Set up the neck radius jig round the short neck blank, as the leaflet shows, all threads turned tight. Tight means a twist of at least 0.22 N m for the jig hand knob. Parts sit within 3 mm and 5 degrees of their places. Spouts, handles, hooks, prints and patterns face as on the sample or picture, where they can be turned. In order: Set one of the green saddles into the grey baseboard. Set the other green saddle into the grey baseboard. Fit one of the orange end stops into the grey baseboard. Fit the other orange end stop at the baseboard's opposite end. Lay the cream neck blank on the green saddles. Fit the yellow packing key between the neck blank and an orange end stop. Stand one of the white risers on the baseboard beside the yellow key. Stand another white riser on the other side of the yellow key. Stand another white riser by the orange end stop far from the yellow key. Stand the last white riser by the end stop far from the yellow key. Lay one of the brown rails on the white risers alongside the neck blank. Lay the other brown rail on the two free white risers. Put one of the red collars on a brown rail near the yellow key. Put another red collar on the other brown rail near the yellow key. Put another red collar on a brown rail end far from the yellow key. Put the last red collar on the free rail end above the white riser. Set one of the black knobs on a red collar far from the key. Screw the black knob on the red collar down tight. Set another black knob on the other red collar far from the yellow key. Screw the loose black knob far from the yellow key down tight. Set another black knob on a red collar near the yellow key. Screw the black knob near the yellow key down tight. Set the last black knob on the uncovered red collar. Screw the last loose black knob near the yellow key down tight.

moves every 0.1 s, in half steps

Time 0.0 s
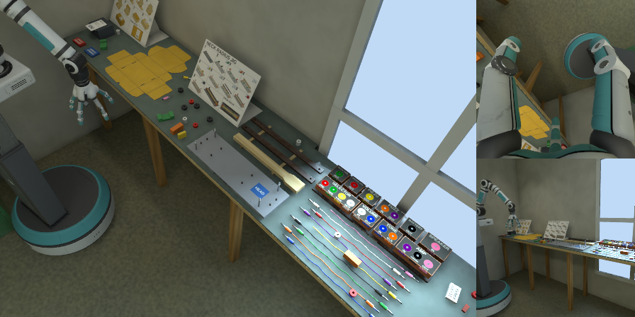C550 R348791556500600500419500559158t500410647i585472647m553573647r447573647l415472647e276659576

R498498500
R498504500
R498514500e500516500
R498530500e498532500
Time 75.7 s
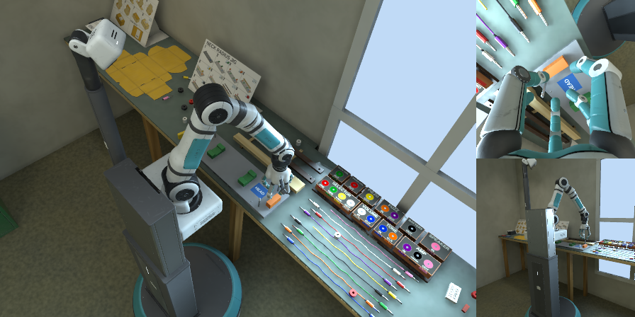C550 R551823476500600500432500573042t500470646i548484647m516523647r483523647l452485646e488683453

hold
Rt500499501i501500500l499499500
Rt500491503i509497501m505507503r495507503l490496502
Rt500476506i528491501m517523506r484523506l472491502
Rt500459504i549484493m524533504r476533504l454485494
Rt500453499i553483484m527537500r474537500l453485487
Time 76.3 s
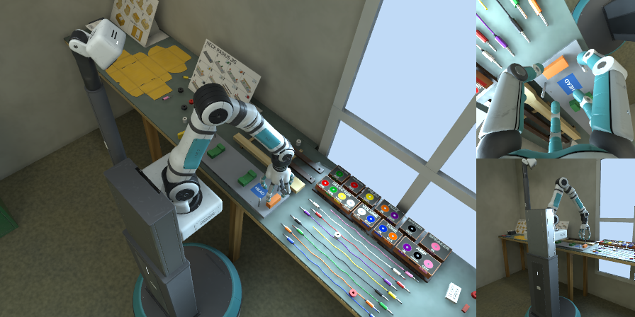C550 R551823476500600500432500573085t500448652i572476648m529540652r470541652l428477649e489683453

Rt500466496i540487482m522530495r478530495l461487482
Rt500480495i520494488m515520494r485520494l479493487
Rt500490497i509497493m508511496r492511496l488496491
Rl494498495
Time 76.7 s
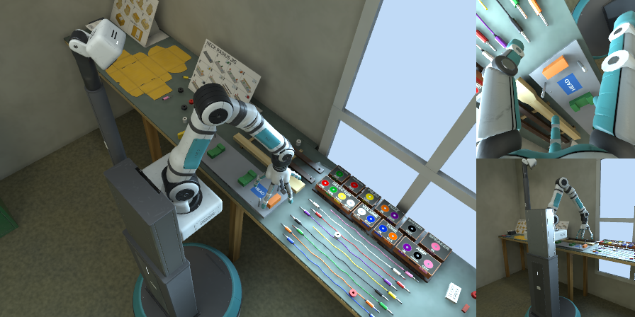C550 R551823476500600500432500573155t500414648i611464631m550569648r450569648l392465633e489683453

Rt500496499
R498498500500502500500t500505500m499499500r501499500
R497498519500508500500t500509500m497496500r503496500
R499498541500516500500t500512500m495493500r505493500
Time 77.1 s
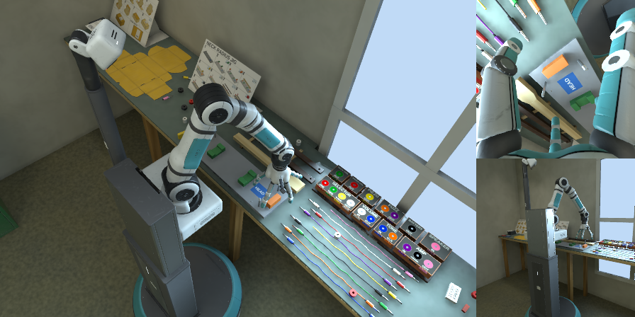C550 R551823477500600500433500574158t500412647i612463630m552571647r448572647l387463629e489683454

R500498565500532500500t500510499m494492499r506492499
R498498588500548500500t500508499m494492499r506492499
R498496598500560500500t500506500m494492500r506492500
R498496602502568500500t500505500m494491500r506491500
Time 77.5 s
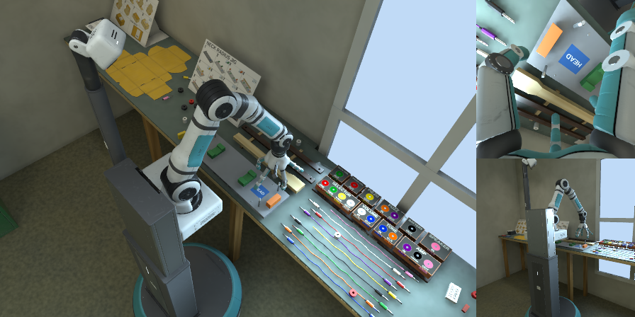C550 R551822496500600499463501593134t500425646i612463630m544561646r456561646l388463630e491686461

R498496602502570500500t500505500m493491500r507491500
R498496602502568500500t500506500m493491500r507491500
R498496598502558500500t500507500m493491500r507491500
R498496590502546502500t500508500m493490500r507491500
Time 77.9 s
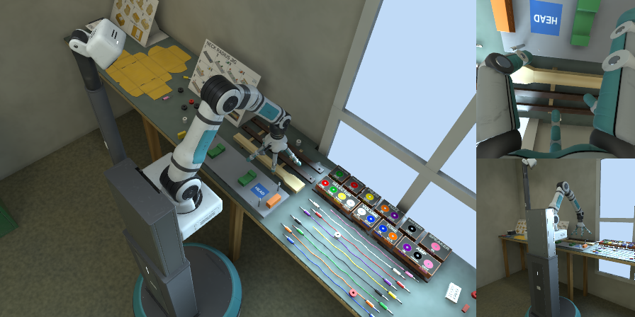C550 R551822520500600499512501599112t500432647i612463630m536550647r464550647l388463630e494690472

R498498569502528502500t500508500m493490500r507490500
R498498545502512500500t500508500m493490500r507490500
R500496520t500508500m493490500r507490500
Rt500508500m493490500r507490500
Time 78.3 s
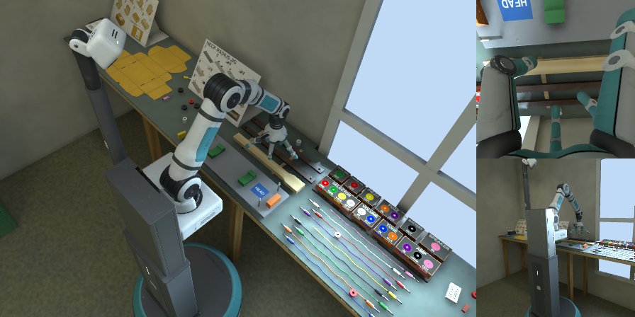C550 R551822531500600500526500597090t500441647i612463630m529541647r471541647l388463630e495693477

Rt500509500m497496500r503496500
Rt500510500m497496500r503496500
Rt500511500m498497500r502497500
Rt500511500
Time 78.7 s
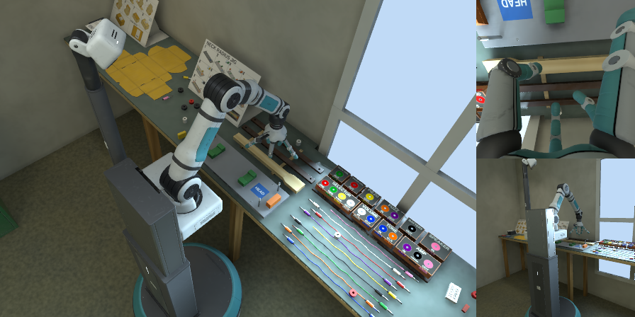C550 R551822531500600500525500597072t500452647i612463630m525534647r476534647l388463630e495693477

Rt500508498i499500500m495493498r505493498l501500500
Rt500501500i500500499m500499500r500499500l500500499
Rt500501500i501500499
Rr498502501l496499496
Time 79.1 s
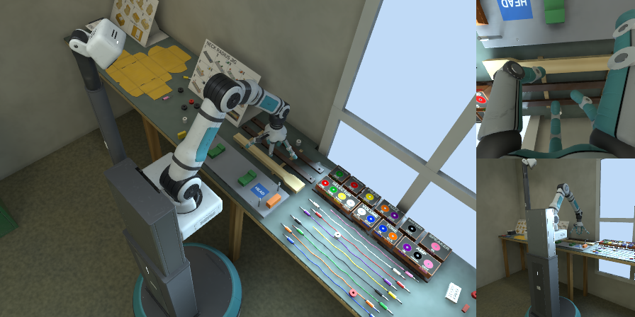C550 R551822531500600500525500597061t500459646i612464630m522530646r478530646l391464633e495693477

R500502498500504500500l496499496
R500516498500518500500m500501500
R500532498500536500500
R502540498500550500500
